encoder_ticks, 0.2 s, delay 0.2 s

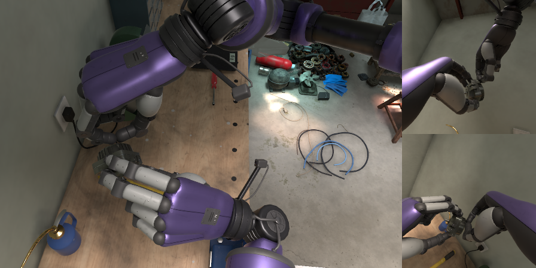R joints 68 42 -47 119 51 -82 34, 781 -212 433, 26 6 -96, 87 43 26, 0, tips 29 70 195, 32 93 198, 12 77 114, -17 74 102, -38 72 93. L joints 63 4 -98 100 -52 -99 129, 755 -165 388, 92 -38 -11, -31 -49 -81, 70, tips 26 -31 218, 41 -130 219, 11 -126 219, -18 -75 98, -39 -73 89. Torso joints 617. Camera 588 148 981, 2 -58 -81, -100 -8 3
2820,2528,1519,3400,2632,1115,2436,0,29,70,195,32,93,198,12,77,114,-17,74,102,-38,72,93,2768,2095,935,3188,1452,918,3511,70,26,-31,218,41,-130,219,11,-126,219,-18,-75,98,-39,-73,89,617

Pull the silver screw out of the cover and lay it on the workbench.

2821,2539,1527,3391,2645,1122,2421,0,29,72,194,32,92,197,12,78,114,-17,74,102,-37,72,92,2768,2094,935,3187,1450,918,3512,55,33,-83,205,39,-103,213,10,-105,213,-18,-76,98,-38,-72,89,617
